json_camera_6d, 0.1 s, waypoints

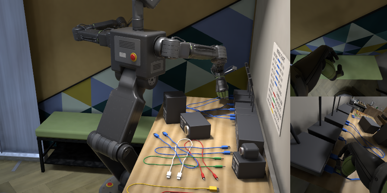R 529 23 2137, 32 92 24, -22 32 -92, 3, tips 17 34 106, 18 60 107, 7 44 70, -10 41 64, -21 39 58. L -62 -370 2443, 54 82 20, 17 12 -98, 9, tips 18 -30 107, 18 -64 108, 7 -44 74, -10 -40 66, -21 -39 60. Base. Camera 794, 0 -94 -35
{"right": {"position": [0.529, 0.023, 2.137], "rotation": [0.920, -0.241, -0.308, -0.224, 0.321, -0.920], "gripper": 0.003, "thumb": [0.017, 0.034, 0.106], "index": [0.018, 0.060, 0.107], "middle": [0.007, 0.044, 0.070], "ring": [-0.010, 0.041, 0.064], "little": [-0.021, 0.039, 0.058]}, "left": {"position": [-0.062, -0.370, 2.443], "rotation": [0.821, -0.566, 0.071, 0.170, 0.124, -0.978], "gripper": 0.009, "thumb": [0.018, -0.030, 0.107], "index": [0.018, -0.064, 0.108], "middle": [0.007, -0.044, 0.074], "ring": [-0.010, -0.040, 0.066], "little": [-0.021, -0.039, 0.060]}, "base": [0.000, 0.000, 0.000]}

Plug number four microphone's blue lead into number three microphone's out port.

{"right": {"position": [0.524, 0.024, 2.131], "rotation": [0.924, -0.244, -0.295, -0.210, 0.323, -0.923], "gripper": 0.009, "thumb": [0.018, 0.030, 0.106], "index": [0.018, 0.062, 0.107], "middle": [0.007, 0.044, 0.072], "ring": [-0.010, 0.041, 0.066], "little": [-0.021, 0.039, 0.059]}, "left": {"position": [-0.065, -0.370, 2.442], "rotation": [0.818, -0.572, 0.071, 0.168, 0.120, -0.978], "gripper": 0.010, "thumb": [0.017, -0.030, 0.107], "index": [0.017, -0.064, 0.108], "middle": [0.007, -0.044, 0.073], "ring": [-0.010, -0.040, 0.065], "little": [-0.021, -0.039, 0.060]}, "base": [0.000, 0.000, 0.000]}
